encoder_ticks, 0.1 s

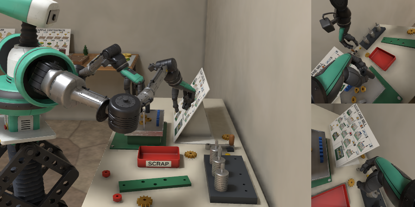R joints 64 59 -50 105 60 -72 29, 560 -245 215, 0 1 -100, 98 19 0, 32, tips 15 23 124, 23 70 125, 7 70 125, -10 40 66, -22 39 60. L joints 65 15 -57 112 50 -88 26, 419 -100 233, 0 -1 -100, -63 77 0, 15, tips 15 -31 125, 24 -61 126, 6 -60 125, -10 -43 56, -22 -42 51. Torso joints 265. Base. Camera -229 -1325 692, 50 81 -33, 85 -52 0
2776,2718,1476,3246,2733,1229,2375,32,15,23,124,23,70,125,7,70,125,-10,40,66,-22,39,60,2789,2218,1395,3317,2611,1052,2349,15,15,-31,125,24,-61,126,6,-60,125,-10,-43,56,-22,-42,51,265,0,0,2048

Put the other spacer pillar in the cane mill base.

2777,2717,1476,3246,2732,1228,2375,32,16,23,124,23,70,125,7,70,125,-10,40,66,-21,39,60,2829,2221,1447,3235,2726,1077,2179,0,17,-43,121,22,-53,123,6,-57,123,-10,-43,56,-21,-41,51,265,0,0,2048
